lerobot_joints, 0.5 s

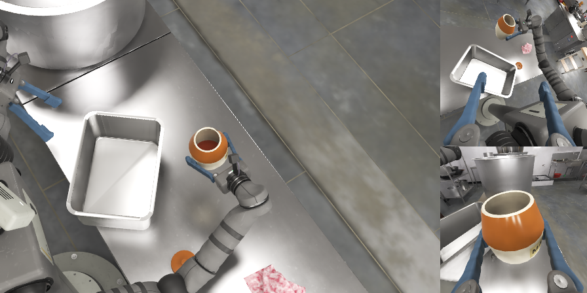R joints 64 8 -33 62 -112 102 -98, 629 78 258, -15 92 -37, 97 20 11, 119. L joints 100 74 -15 140 -85 117 36, 232 220 472, 54 -51 -67, -33 -86 39, 124. Camera 274 -541 1772, 23 37 -90, 92 -39 8
{"right_j1.pos": 64.0, "right_j2.pos": 7.9, "right_j3.pos": -32.8, "right_j4.pos": 61.6, "right_j5.pos": -112.3, "right_j6.pos": 102.1, "right_j7.pos": -98.4, "right_grip.pos": 96, "left_j1.pos": 99.7, "left_j2.pos": 73.7, "left_j3.pos": -14.6, "left_j4.pos": 140.4, "left_j5.pos": -85.4, "left_j6.pos": 116.8, "left_j7.pos": 35.6, "left_grip.pos": 100}

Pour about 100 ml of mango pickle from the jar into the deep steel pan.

{"right_j1.pos": 57.5, "right_j2.pos": 5.0, "right_j3.pos": -36.2, "right_j4.pos": 83.5, "right_j5.pos": -118.9, "right_j6.pos": 94.1, "right_j7.pos": -99.7, "right_grip.pos": 88, "left_j1.pos": 99.7, "left_j2.pos": 73.7, "left_j3.pos": -14.5, "left_j4.pos": 140.4, "left_j5.pos": -85.4, "left_j6.pos": 116.8, "left_j7.pos": 35.7, "left_grip.pos": 100}
